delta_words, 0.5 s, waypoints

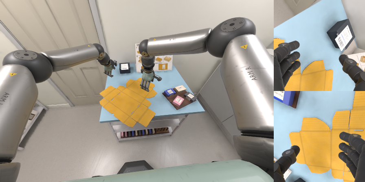R 92 484 516, 13 98 16, -58 20 -79, 79, tips 0 -49 145, 23 47 146, 0 47 146, -23 47 146. L -210 470 688, 2 80 60, 50 -53 68, 79, tips 0 49 145, 23 -47 147, 0 -47 147, -23 -47 147. Base. Head -6 47. Camera 647, 0 73 68, 100 0 0

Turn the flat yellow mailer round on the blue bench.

R down 75 open 1t500500500i500500500m500500500r500500500 L down 76 near 1 tipaway 0 open 1t500500500i500500500m500500500r500500500
